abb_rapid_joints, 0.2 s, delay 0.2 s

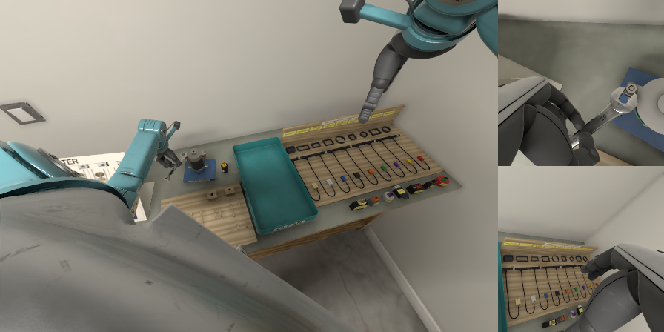R joints 90 5 -63 94 51 -112 73, 458 22 577, 0 0 -100, 100 0 0, 96, tips 15 -12 123, 21 106 124, 4 106 125. L joints 4 30 27 75 17 -90 76, 313 555 141, 14 -46 -88, 25 -84 48, 2, tips 19 -34 107, 19 -56 108, 6 -45 63. Torso joints 592. Base. Camera 75 41 781, 51 33 -79, 55 -84 0
T_ROB_R: MoveAbsJ [89.8,4.7,-62.5,94.5,51.4,-111.6,72.7], vmax, fine, tool0;
T_ROB_R: g_MoveTo 96.0;
T_ROB_R: Set_thumb [15.0,-12.0,123.1];
T_ROB_R: Set_index [21.2,105.6,124.3];
T_ROB_R: Set_middle [4.0,106.3,125.3];
T_ROB_L: MoveAbsJ [3.5,29.7,26.8,74.8,16.8,-89.6,76.0], vmax, fine, tool0;
T_ROB_L: g_MoveTo 1.6;
T_ROB_L: Set_thumb [19.0,-34.0,107.2];
T_ROB_L: Set_index [18.9,-55.6,108.1];
T_ROB_L: Set_middle [6.2,-45.5,63.2];
Set_torso [591.8];
Set_base [0.0,0.0,0.0];

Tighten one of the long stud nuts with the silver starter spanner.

T_ROB_R: MoveAbsJ [89.8,4.8,-62.5,94.5,51.4,-111.6,72.7], vmax, fine, tool0;
T_ROB_L: MoveAbsJ [-2.1,28.0,26.4,84.0,16.4,-91.8,75.3], vmax, fine, tool0;
T_ROB_L: g_MoveTo 0.0;
T_ROB_L: Set_thumb [20.1,-44.2,100.9];
T_ROB_L: Set_index [20.0,-49.4,105.4];
T_ROB_L: Set_middle [6.2,-45.5,63.1];
